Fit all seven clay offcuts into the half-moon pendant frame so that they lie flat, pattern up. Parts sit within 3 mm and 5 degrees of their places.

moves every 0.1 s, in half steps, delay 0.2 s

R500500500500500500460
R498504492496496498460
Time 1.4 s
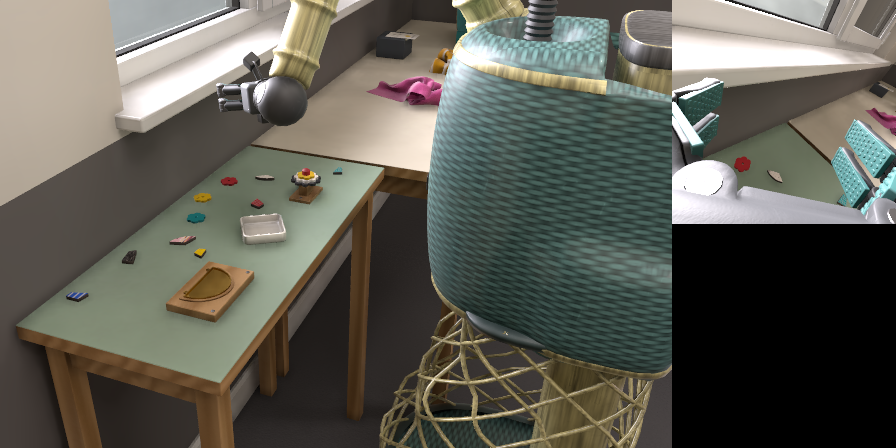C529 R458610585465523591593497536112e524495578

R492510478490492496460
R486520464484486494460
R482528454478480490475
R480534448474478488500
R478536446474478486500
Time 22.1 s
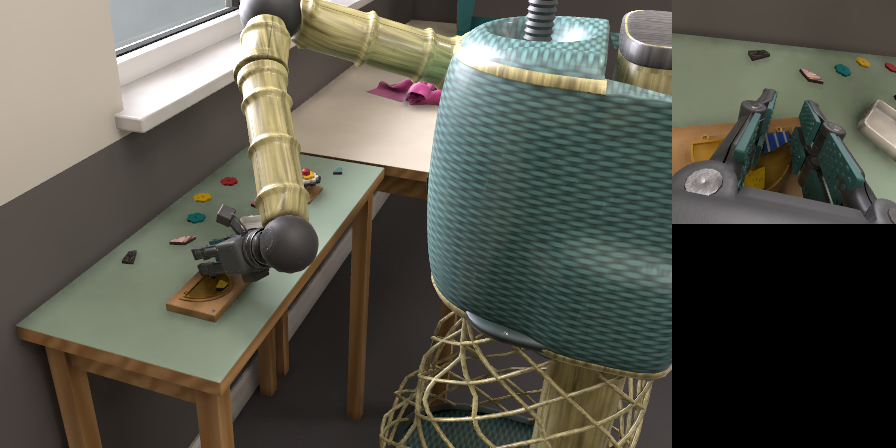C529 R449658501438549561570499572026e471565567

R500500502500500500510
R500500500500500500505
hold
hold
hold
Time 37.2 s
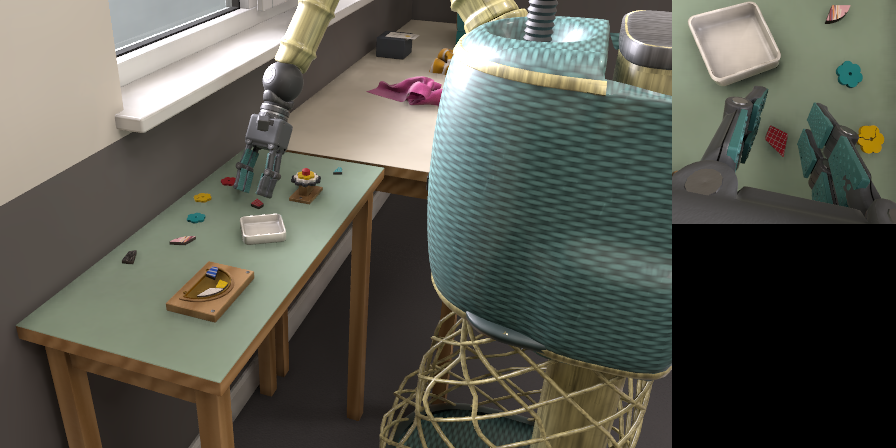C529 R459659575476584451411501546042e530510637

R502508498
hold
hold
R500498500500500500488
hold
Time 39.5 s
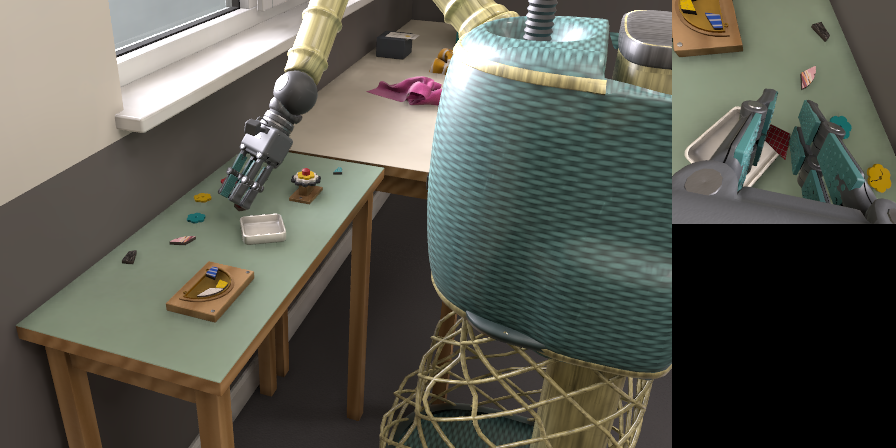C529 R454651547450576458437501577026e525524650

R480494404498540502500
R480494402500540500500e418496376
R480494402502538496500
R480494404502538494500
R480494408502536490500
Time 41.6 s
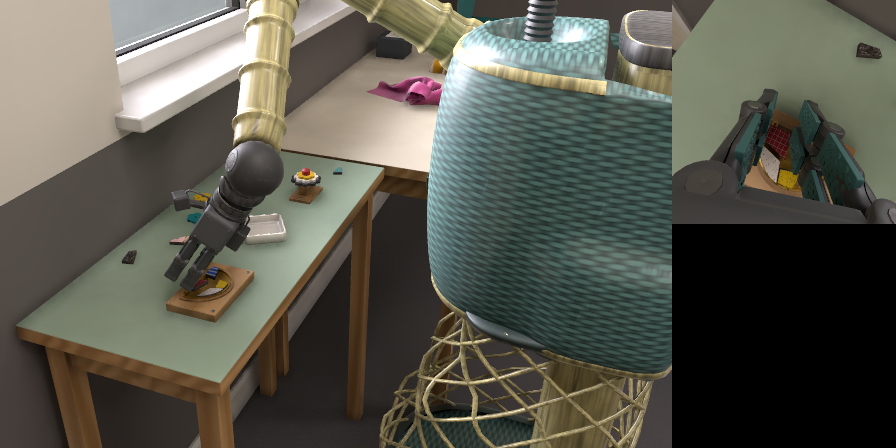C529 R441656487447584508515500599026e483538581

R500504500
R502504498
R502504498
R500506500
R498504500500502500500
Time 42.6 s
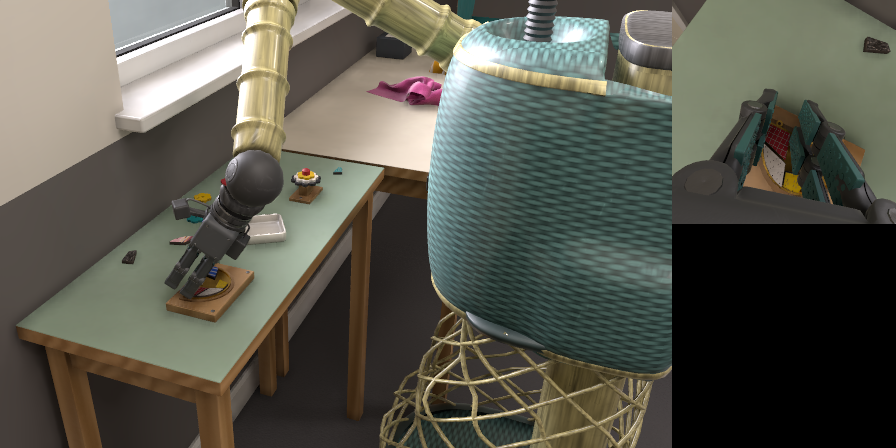C529 R441659487447584509516500599026e482540579

hold
hold
hold
R500494500
R500484502500498500513
R496476512500492498500
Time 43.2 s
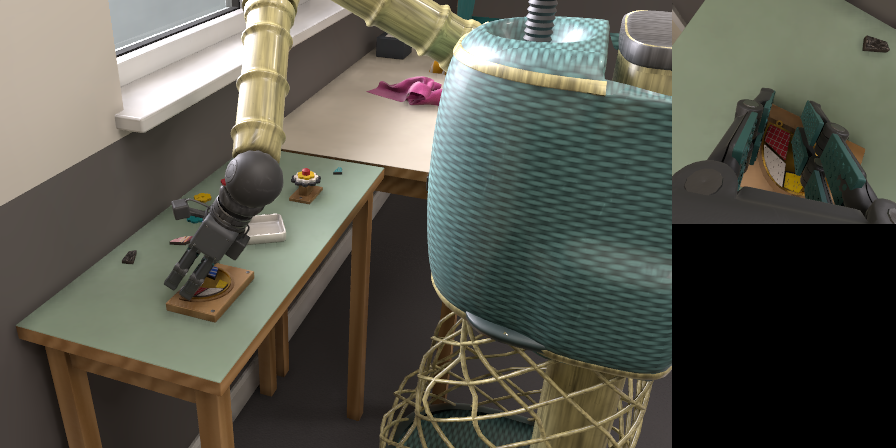C529 R441659487447584509517500599031e482540579

R490472528500484496500
R484476546498474496500
R480484560498466496500
R480492566500464496500
R480498564500464498500
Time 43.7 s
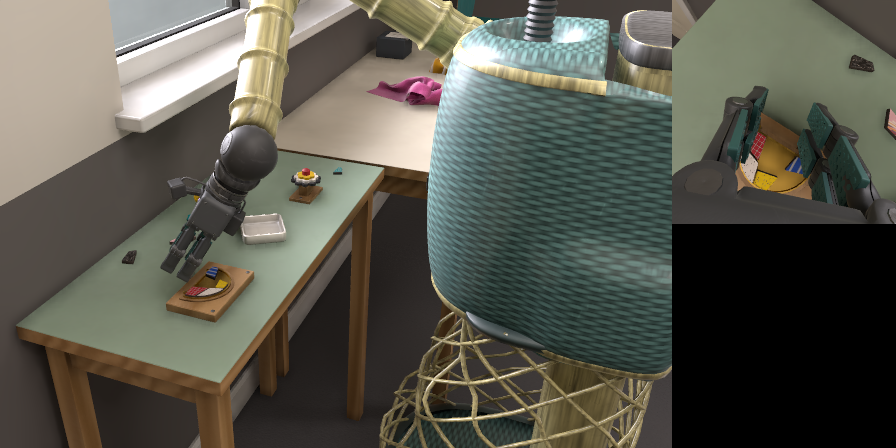C529 R438653494448586501502500600044e485537590

R482500562500464502500
R482500566500464504500
R482498566498464506500
R484500564496464510500
R486500562494466512500
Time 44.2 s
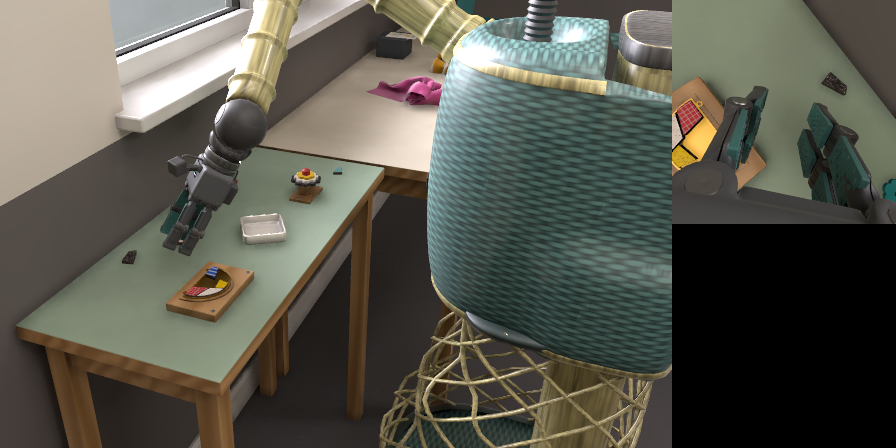C529 R433653512450585482467500594044e491539617

R488502562492466512500
R486506562490466514500
R486514560490468514500
R490518548490476510500
R494518534492482508500
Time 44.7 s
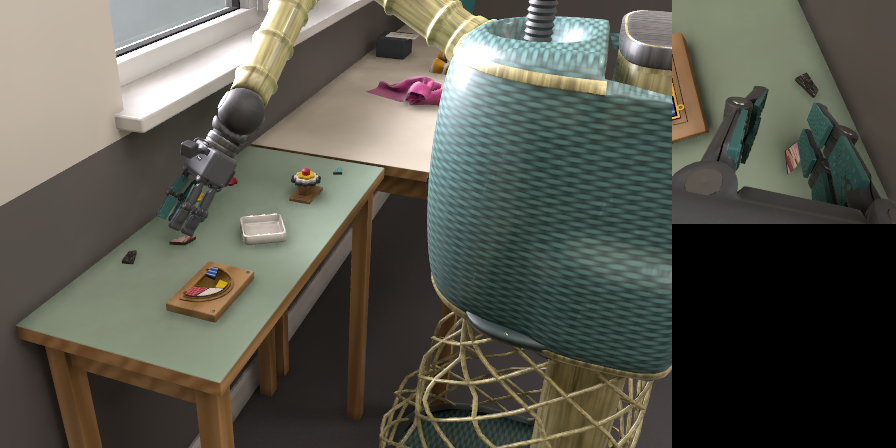C529 R429654529450577460438501579044e501545643

R496516518
R496512506498496502500
R498506500
hold
hold
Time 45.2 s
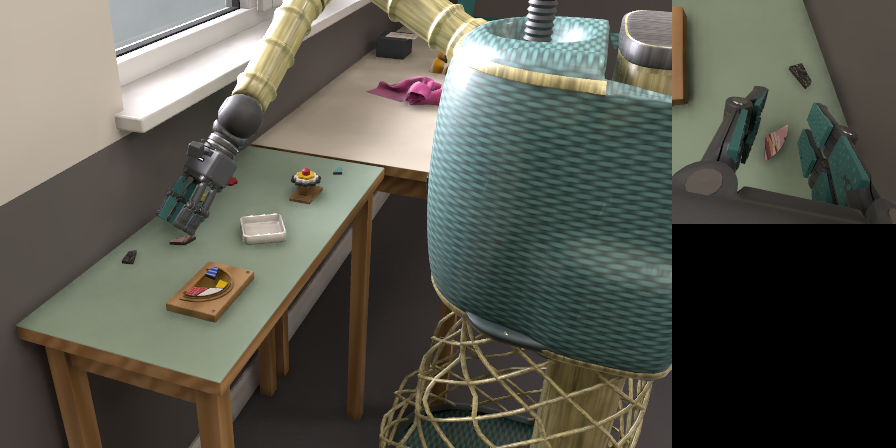C529 R427658536452572450429501570044e506552654

R502514500500502500488
R502528500
R500526500
R498516500
R500508498502500500500
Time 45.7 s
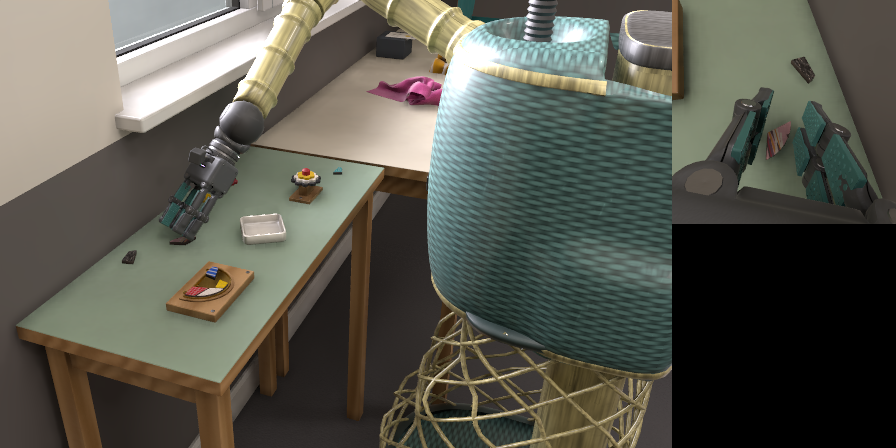C529 R428662536451572450430501571032e505556655

hold
hold
R500500500500500500488
hold
hold
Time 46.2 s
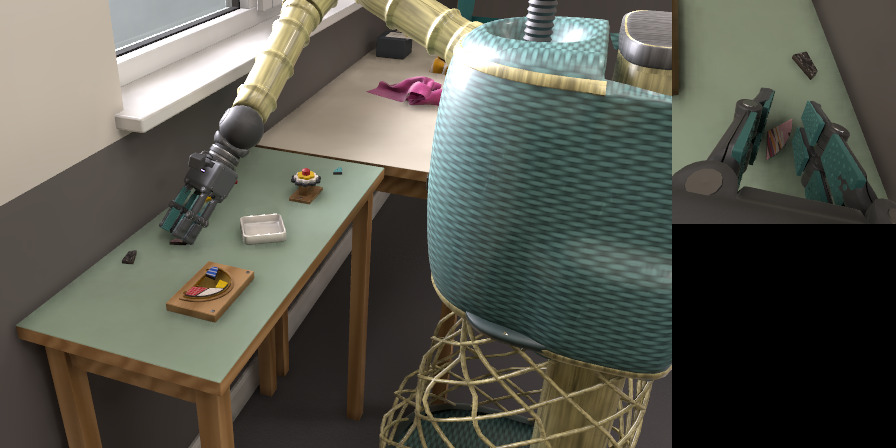C529 R428663536451572451430501571032e504559655

hold
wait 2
R500490500500500500493
R502480498
R506468494500506500500
R508462488500514500500
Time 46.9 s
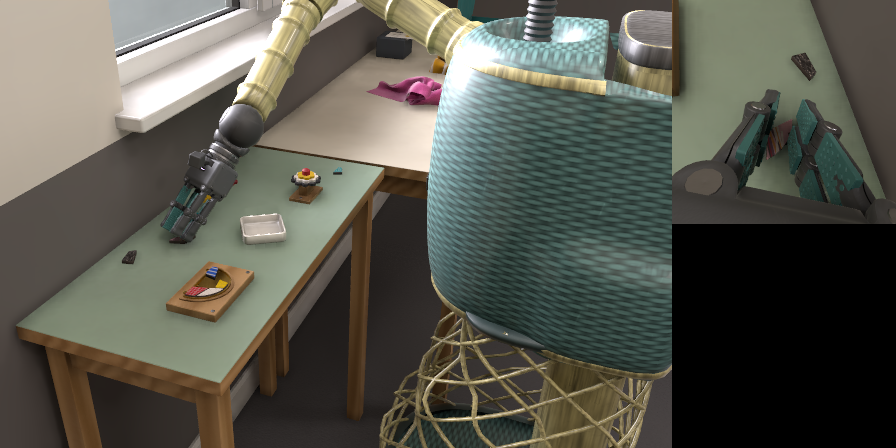C529 R428662536451572451430501571021e504558655

R512468478500526500500
R518476470500534500500
R520484468500536502500
R520490468500536502500
R520494470500536500500
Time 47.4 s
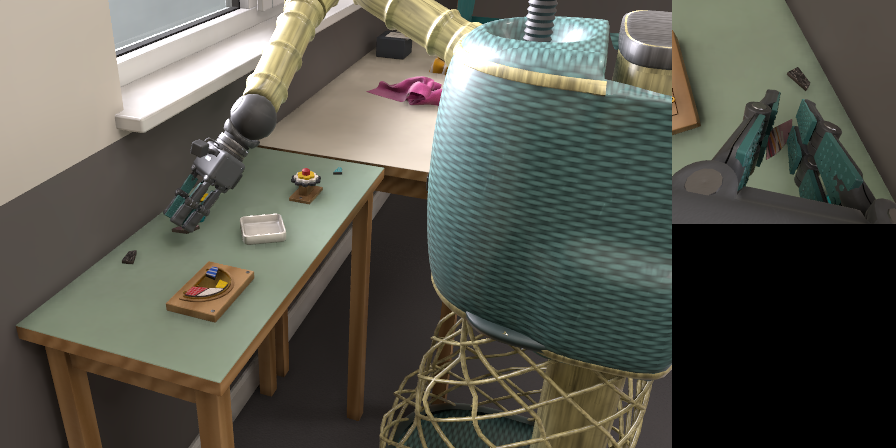C529 R431654531442572462446501584021e503559655

R520498470500536500500
R520496468500536500500
R522496468500538500500
R522496468500538500500
R520496468500536500500
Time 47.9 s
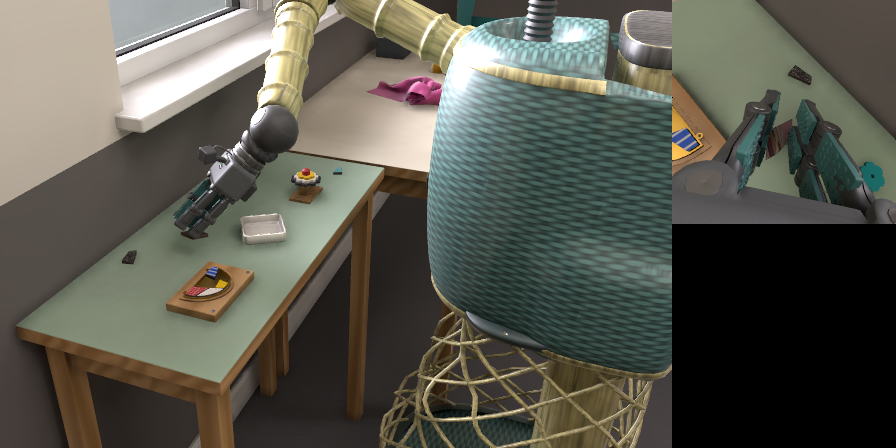C529 R437652523433572484478501598021e493562643

R520498468502536500500
R522498468502536500500
R522496468500536500500
R522496470500538500500
R520496470502538500500
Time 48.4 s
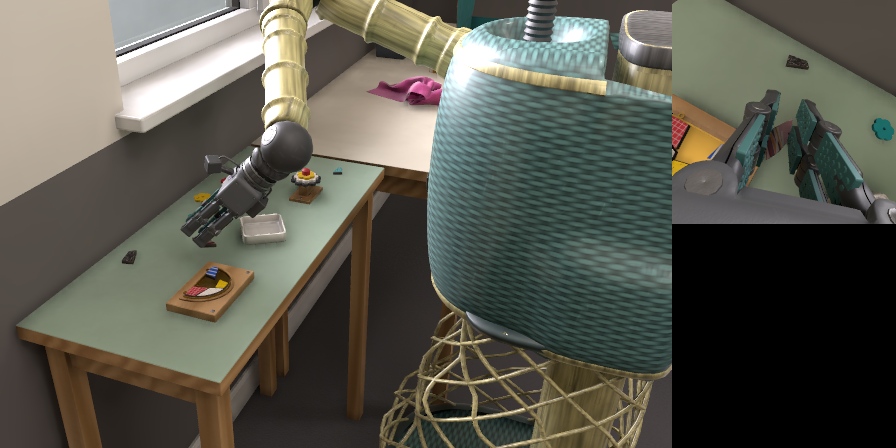C529 R443651514431572508513500599021e482561622

R522498468502536500500
R522498468500536500500
R522498470500536500500
R522504470500536500500e486498422
R520512470500536500500e496474412
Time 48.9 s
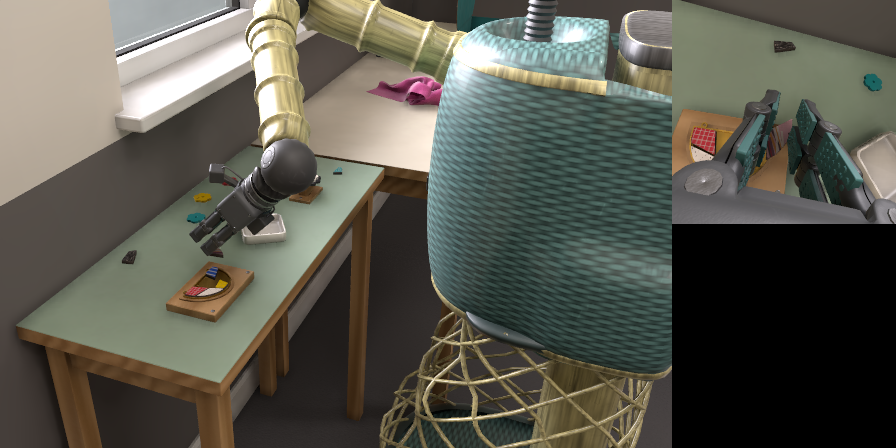C529 R449650506439572532546500589021e475563601

R516518474500528500500e498482428
R512522482500520498500
R506520492
R502514498500504500500
R502506498
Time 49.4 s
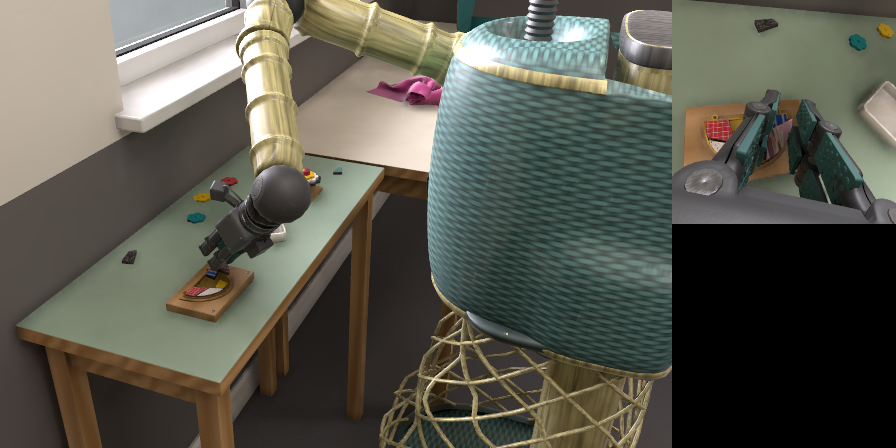C529 R453654499449572547568499573021e472562582

hold
hold
hold
R500504500
R500506500
R500506500
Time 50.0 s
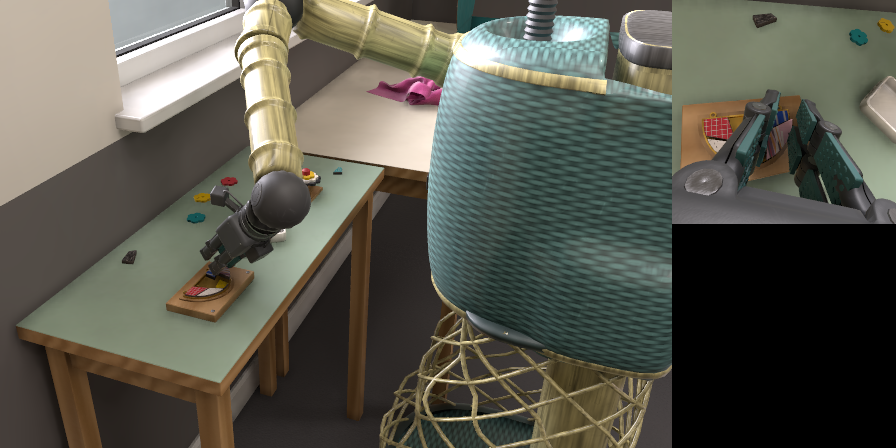C529 R453656499450572548569499573021e472563581

R500506500
R498504498
R496502498
R498504500
R500506500
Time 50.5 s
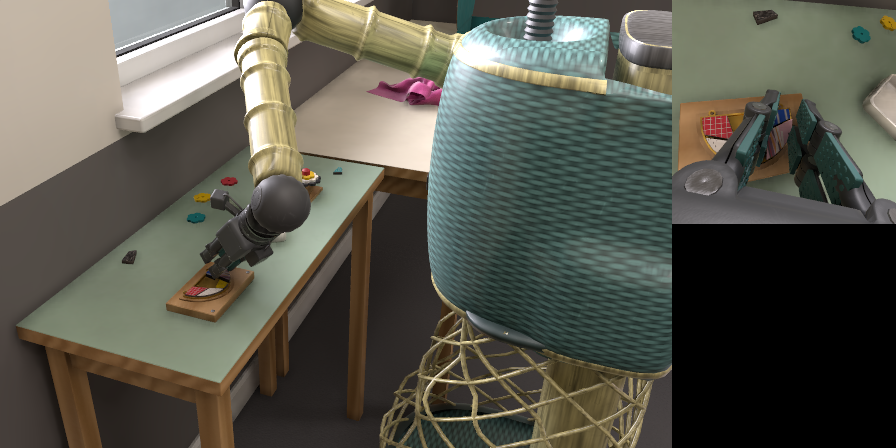C529 R453657499450572548568499573021e471564580

R500506500
R500504500
hold
R502500502500500500510
R502500502500500500505
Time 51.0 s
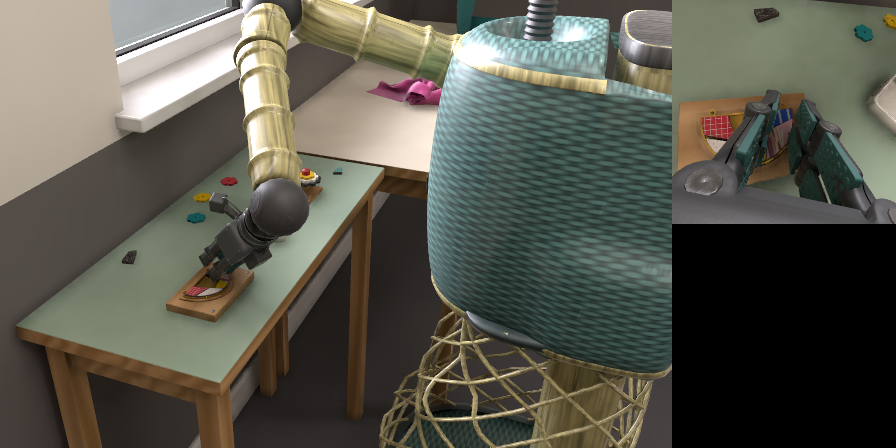C529 R453659499450572548568499573021e471565580

R500500500
hold
hold
hold
R500492500
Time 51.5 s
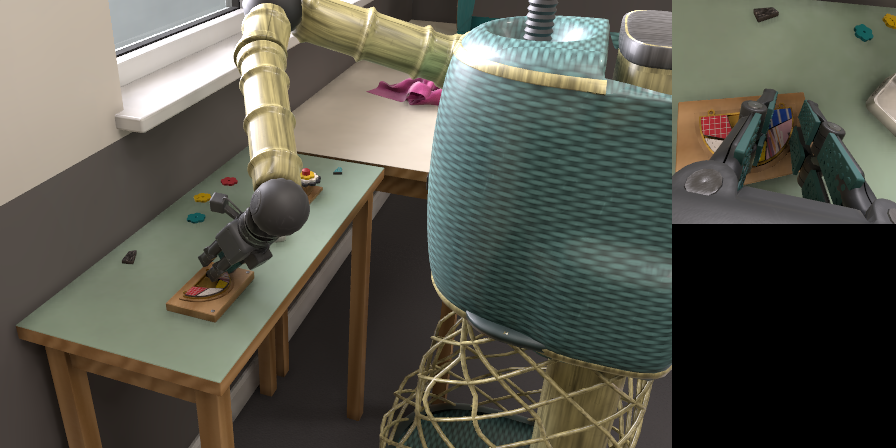C529 R453659499450572548568499573026e471565580

R500484502500498500518
R504466506
R508448516500494500500
R516440540498482498500
R526442566498470498500
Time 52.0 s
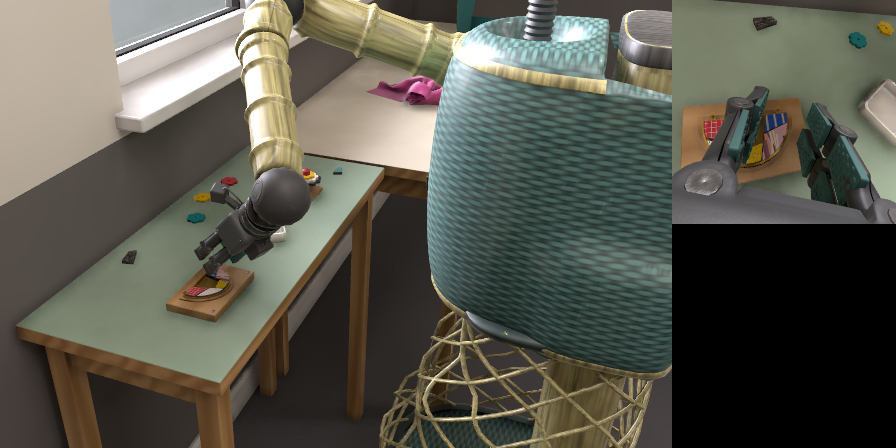C529 R453653500449572547567499574044e472562581

R532462582498464496500
R534484586498462496500
R532498584498462496500
R530500584500462496500
R520500578500462496500
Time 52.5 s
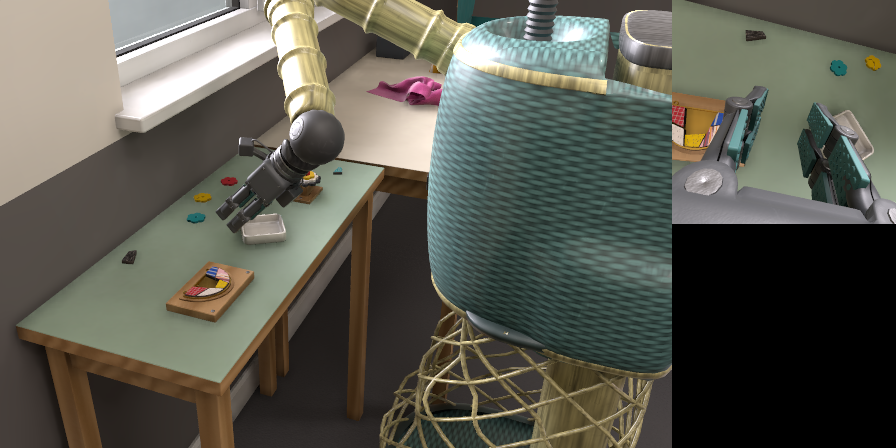C529 R461643519439574528542500591044e481551609

R504500570500462496500
R480500566500462496500
R464502568500464496500
R464500576500462496500e602492612
R474500588500462496500e622474606
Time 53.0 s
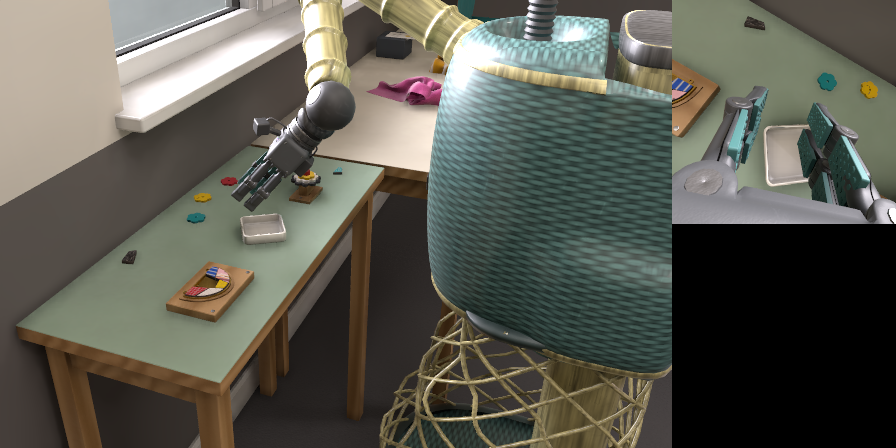C529 R461643540436576504506500600044e499551645

R490496596500464496500e632480604
R502498602500464496500e638498600
R512500606500464496500e644510594
R526500606502466496500e644514582
R538498598502468496500
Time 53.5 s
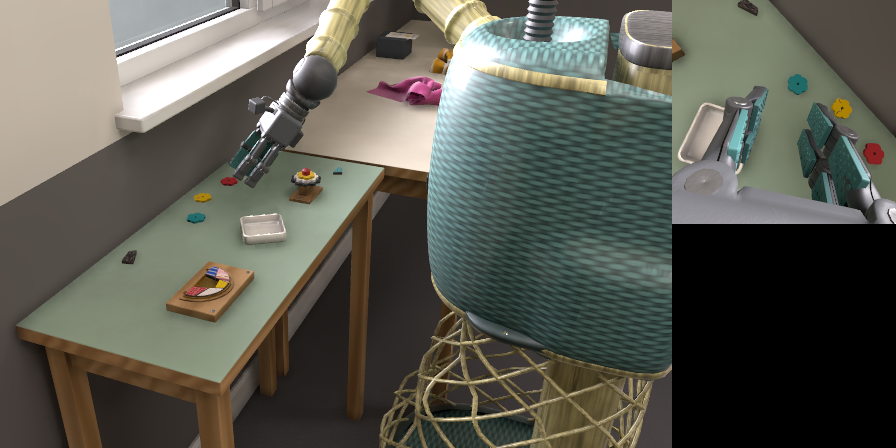C529 R457644565441579482471501596044e532549675

R546500590502470496500
R552502582504470496500
R560502576504470496500
R566500572504468496500
R572502568504466496500
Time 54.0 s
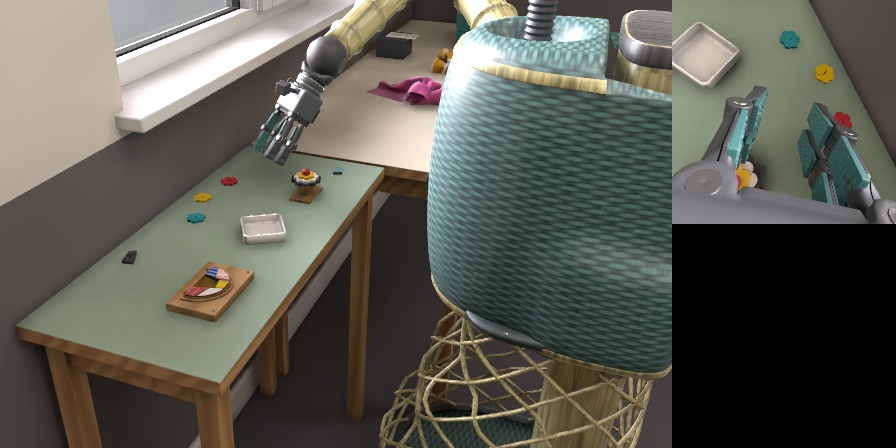C529 R469644591451580466444501583044e570554693

R580504564504466494500e622572526
R586506558504464494500e616574516
R590512552506462496500e610584510
R584534550506462496500e592594506
R570552546504466494500
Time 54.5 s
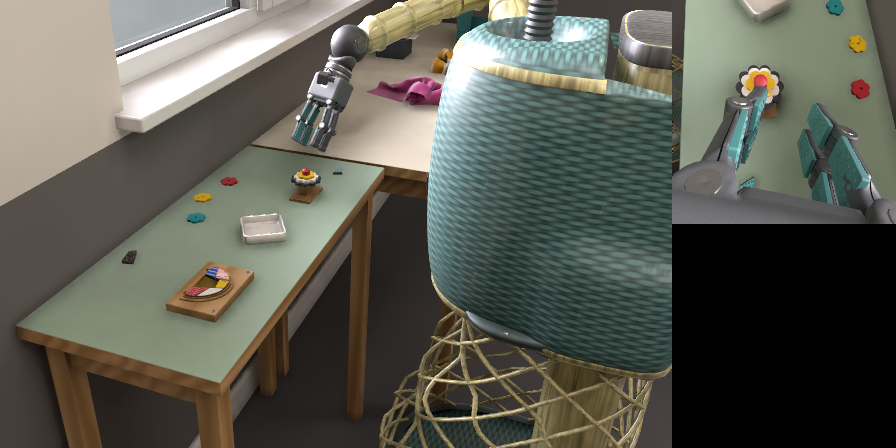C529 R490644609465582454420501561044e606573701

R542556534504476494500
R518548520504486496500
R504532508
R502516502
R502506500
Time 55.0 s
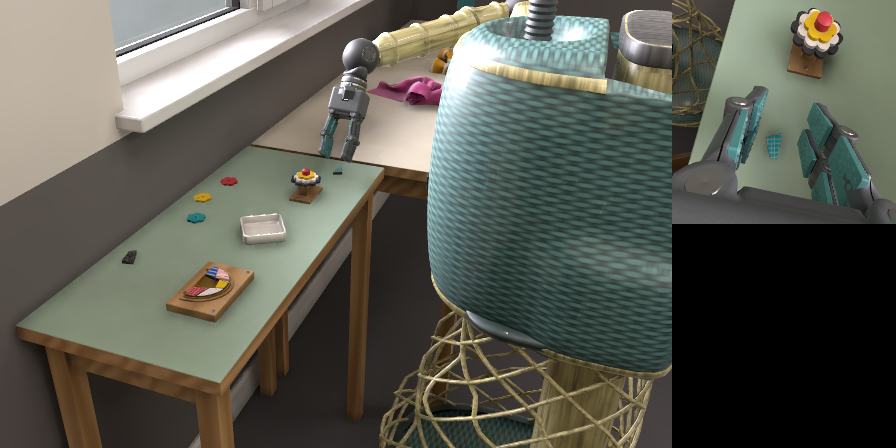C529 R503656618478583449409501541044e622592702

hold
hold
hold
hold
hold
hold
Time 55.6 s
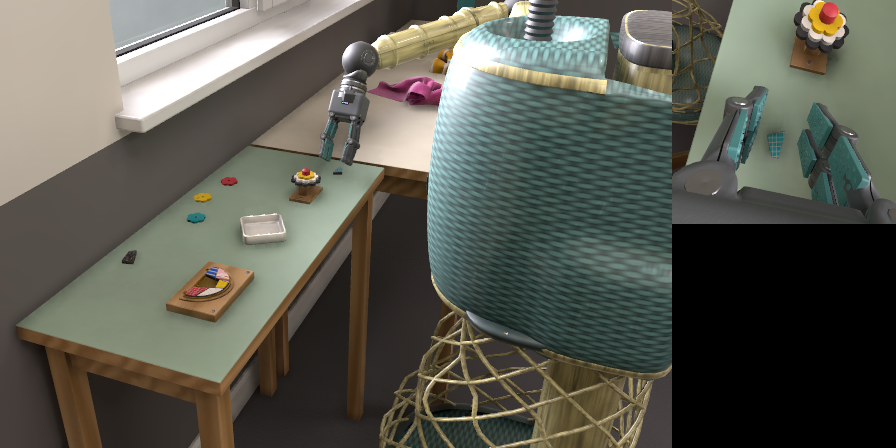C529 R503658618478583449409501541044e622592702

hold
R500514498500500500485
R500526498
R500524500
R500516500502500500500
hold
R500502498
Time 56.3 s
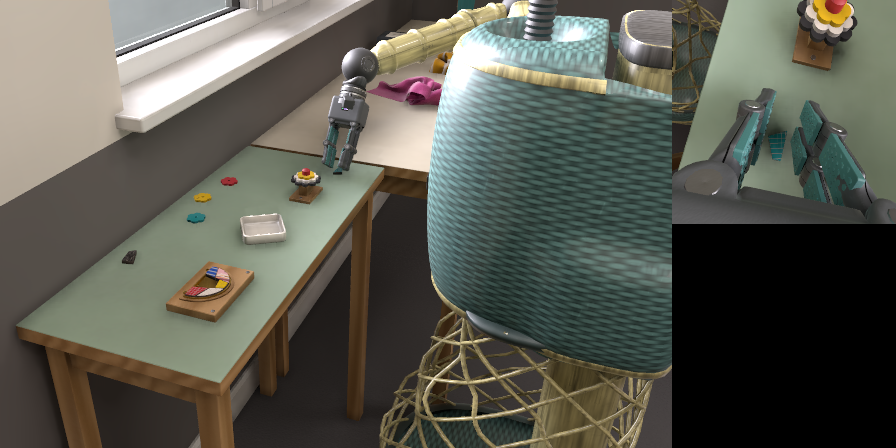C529 R503662618478583449409501541029e621592702

hold
R500500500500500500488
hold
hold
hold
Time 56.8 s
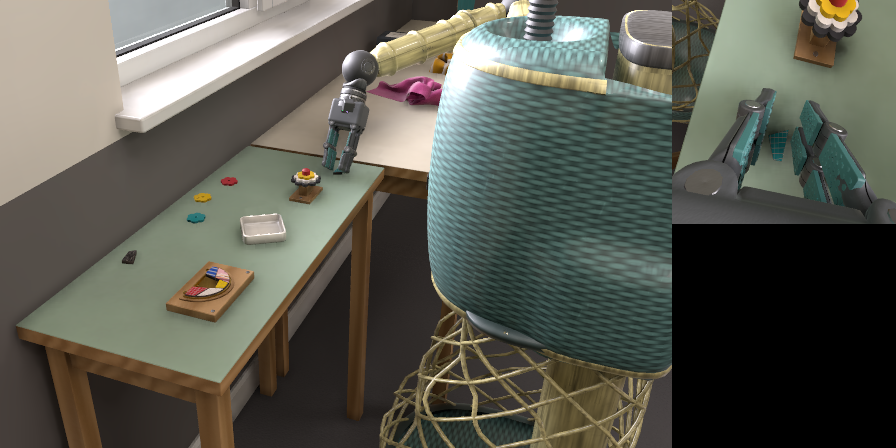C529 R503663618478584450409501541027e620591702

hold
hold
R500500498500500500527
R500496498
R500484498
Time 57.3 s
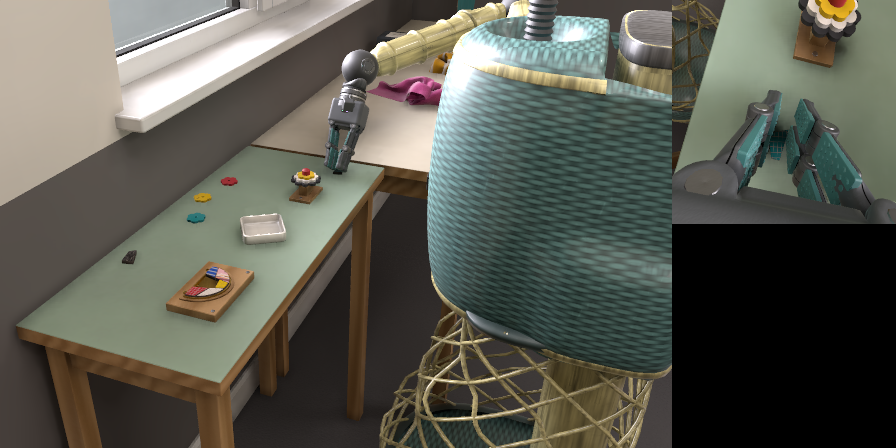C529 R503663619479584450409501541018e621591702

R500474498
R500480498
R498490498
hold
R500498500
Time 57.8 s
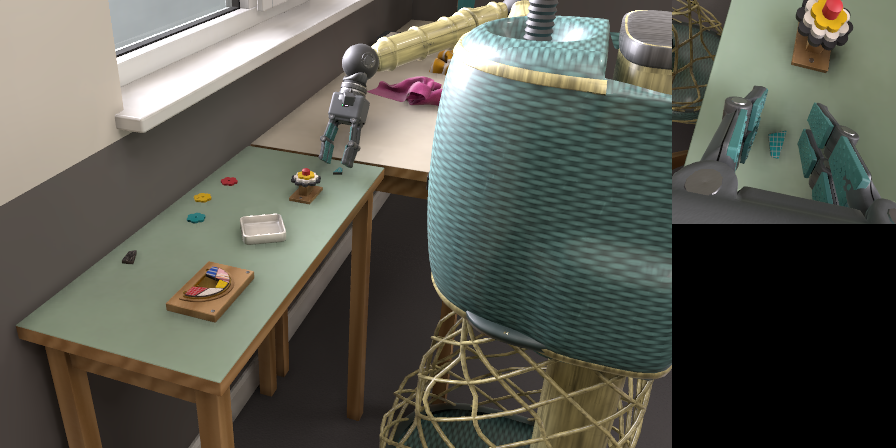C529 R503659618478584450409501541045e621591702

hold
hold
R498512498500506500484
R498524498500512500500
R500522500500510500500
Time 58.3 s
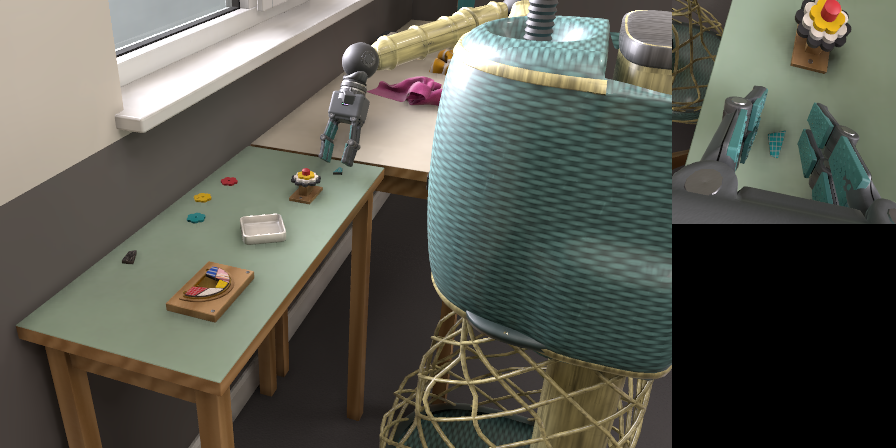C529 R503658618478584450409501541045e621591702

R500514500
R500506500
R500502500
hold
R500500498500500500488
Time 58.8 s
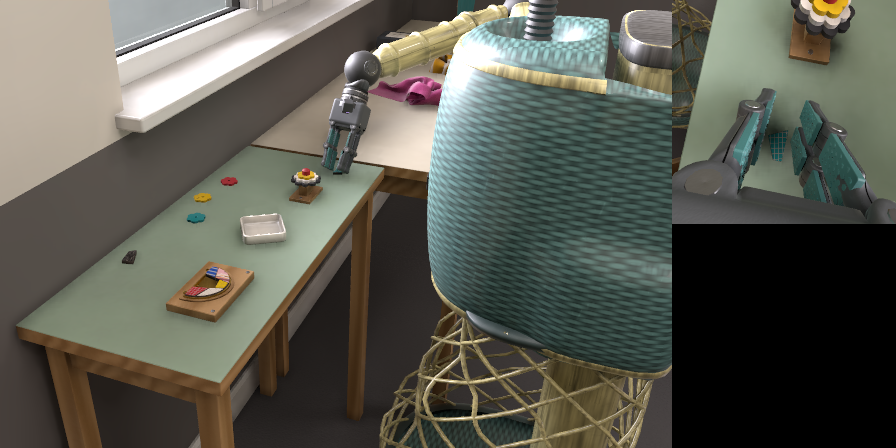C529 R503663618476584451412501547029e622593702

hold
hold
hold
hold
R500500500500500500496
hold
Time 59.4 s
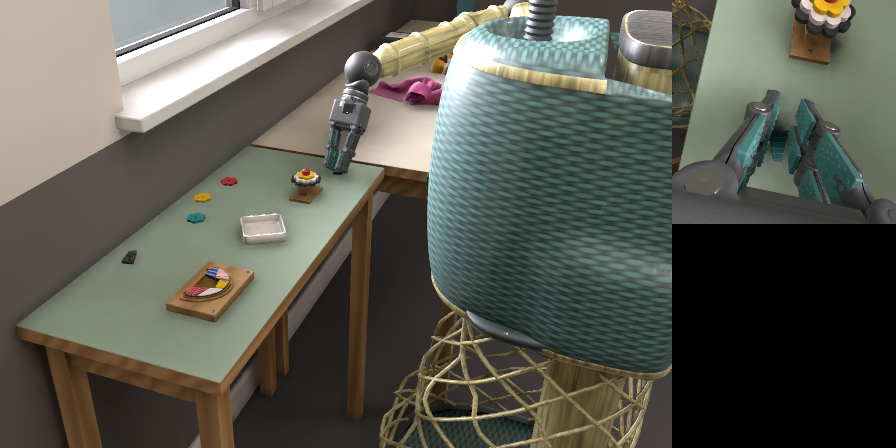C529 R503663618475584451412501547019e622593702

hold
hold
R500490498
R500480498
R498464496
R494446490
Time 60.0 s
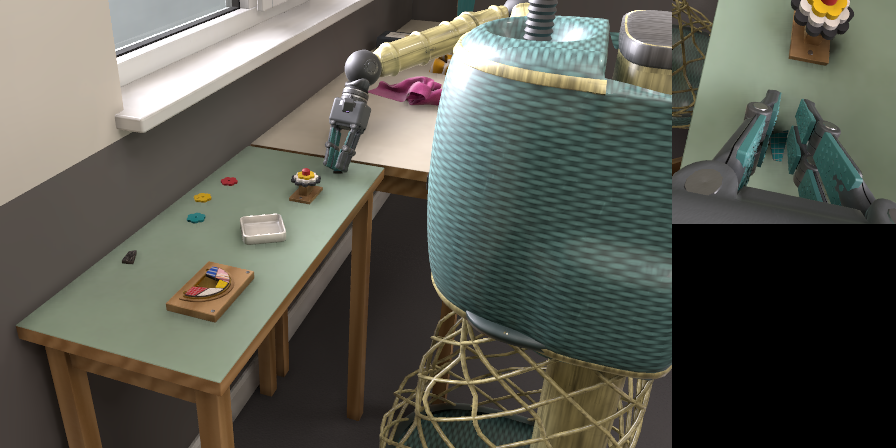C529 R503662618475584451412501547019e622593702

R484428474500502500500
R472422458
R458440440500504500500
R446462428
R440480418498504500500
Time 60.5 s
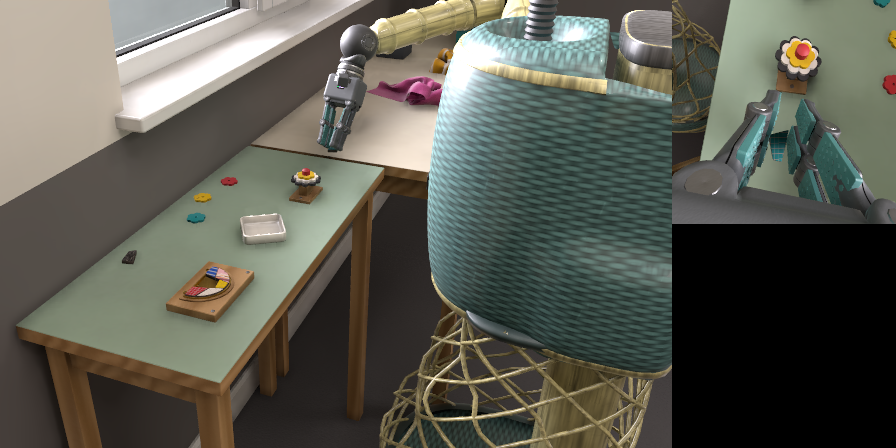C529 R499645612475584452412501548019e617584702

R442492412498506500500
R448496408
R452498404500504502500
R458498402
R464496398498502502500
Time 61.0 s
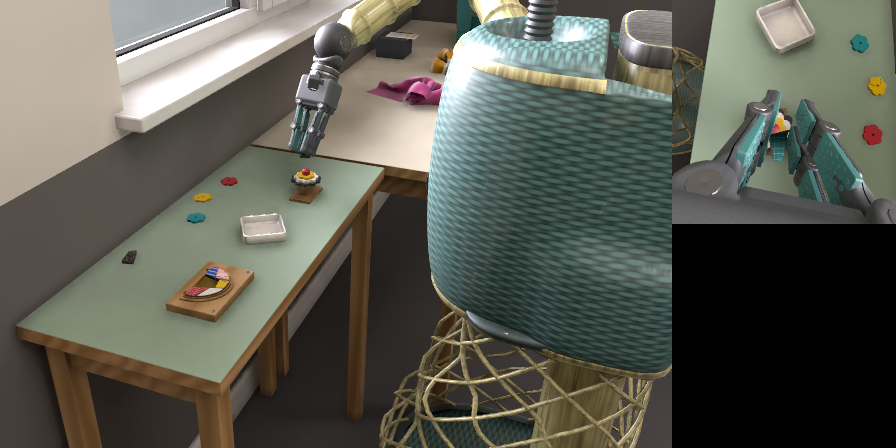C529 R484641589474584453414502552019e585554695

R472496398498502502500
R478496396498502502500
R482496394
R484498394500502500500
R476496398
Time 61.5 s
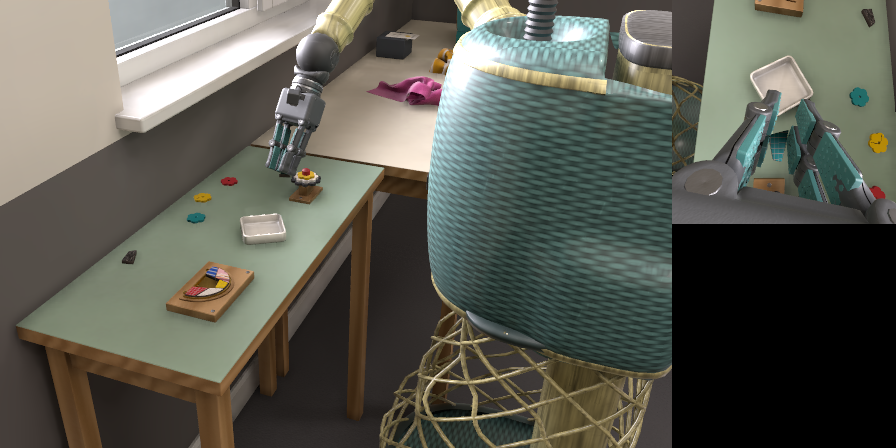C529 R475640561472584454416501554019e553532675

R464496400498502500500
R458496402
R458496402e432464388
R458496402e440468388
R458496402e442480396
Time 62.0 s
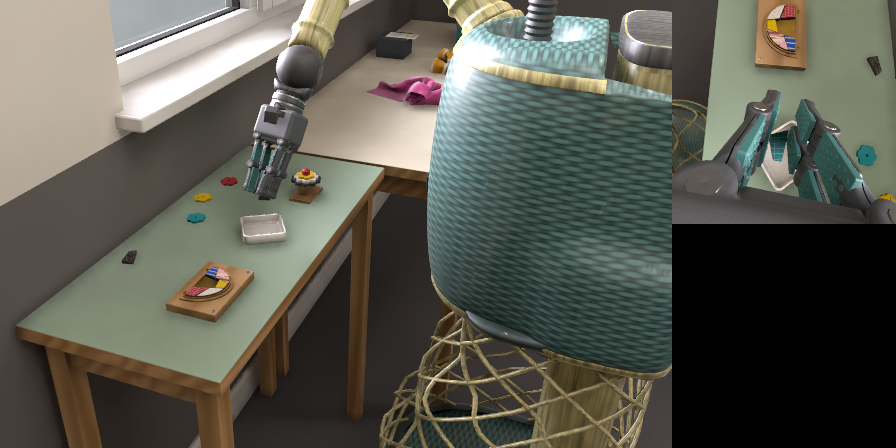C529 R467640533472584455417502555019e530516645

R456496404e446492406
R456496404e448498410
R458504404e450504410
R458516406e450506402
R462542418e454506388
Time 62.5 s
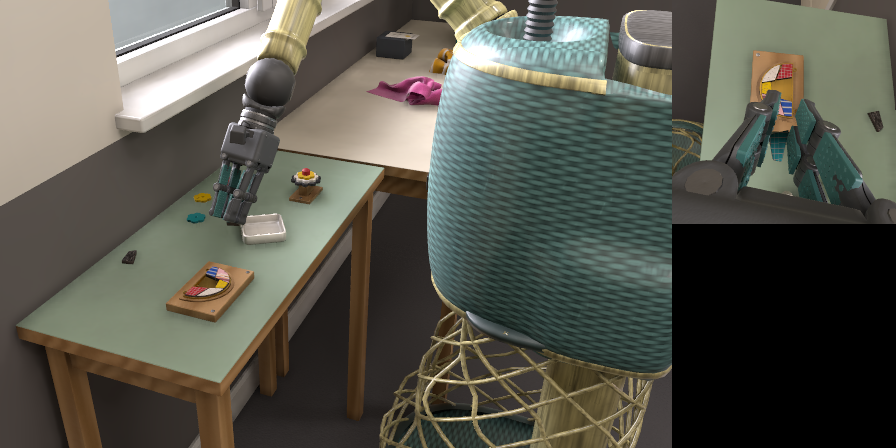C529 R456639506472585455417502555019e513512618

R468564434e462504378
R480566460e466516412
R490554482e464534470
R494534496e470536504
R496518500e480524510
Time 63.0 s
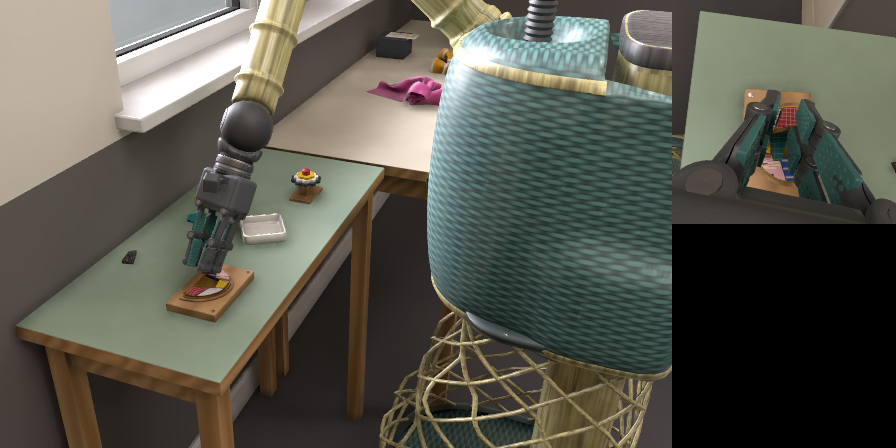C529 R448653488471584455417501555019e501515591

Re492510506
R500502500
R500500502500502500500
hold
hold
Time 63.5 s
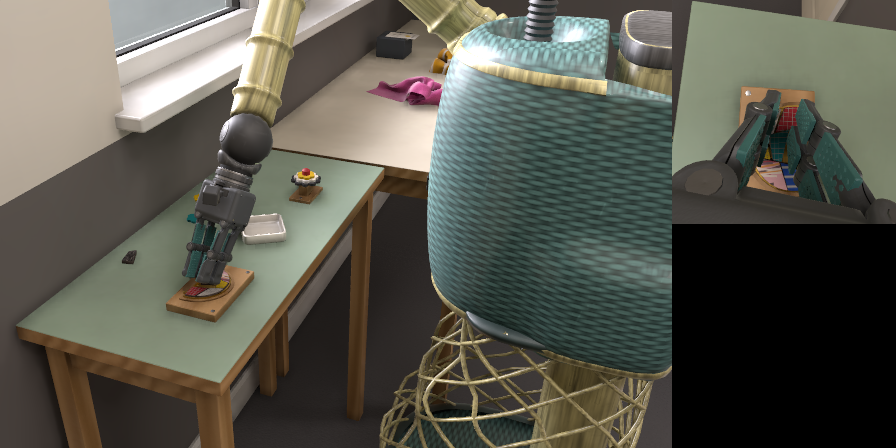C529 R448657488471584454417501555019e496521592

R498504500
R498508500500498500500
R498510500
R500508500
R504506498500502500500
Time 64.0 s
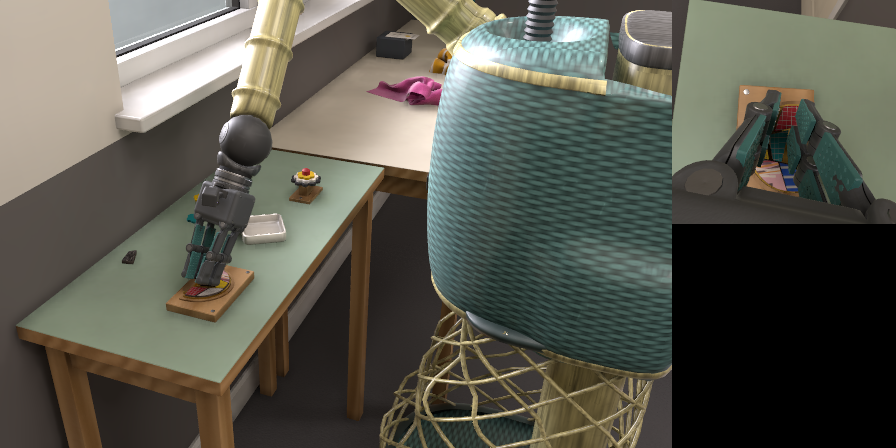C529 R447658488471584454417501555019e496522593

R504502498500504502500
hold
R502500500500502500510
R502500498500500500505
hold
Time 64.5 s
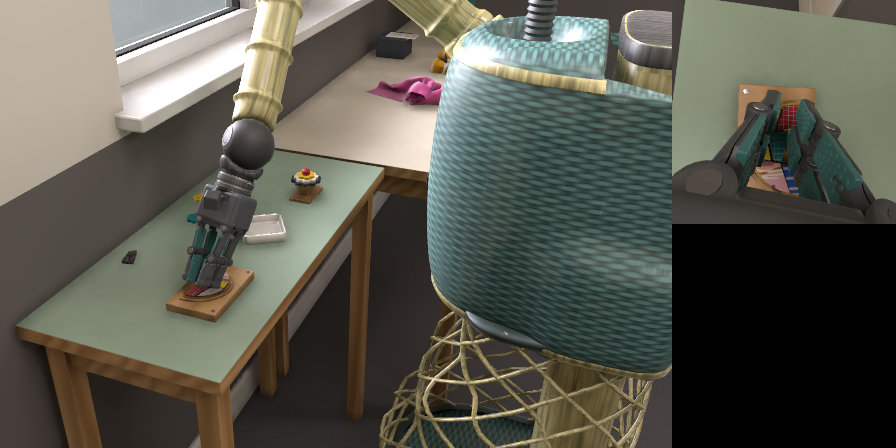C529 R448659488470584455418501557019e494525596

hold
hold
hold
R500494500
R500486500500502500530
R492476506498508502500
